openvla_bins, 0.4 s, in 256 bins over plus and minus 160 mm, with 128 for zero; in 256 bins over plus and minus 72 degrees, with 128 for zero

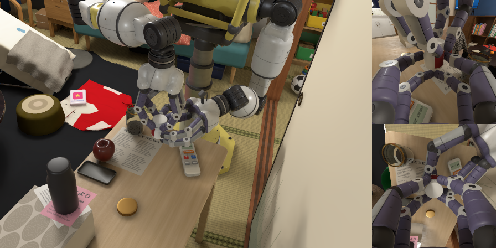R -93 -14 1265, -7 76 65, 97 19 -12, 15, tips 30 -20 233, 29 20 233, -29 20 234, -29 -19 233. L -89 32 1315, -85 40 -33, -52 -59 62, 49, tips 30 36 235, 29 -38 235, -29 -10 226, -29 11 226. Camera 986, 9 -75 -65

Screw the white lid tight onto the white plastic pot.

128 128 128 127 136 134 0 129 127 128 128 130 129 128 130 129 128 126 129 128 128 128 128 128 128 43 128 128 128 128 128 128 128 128 128 128 128 128
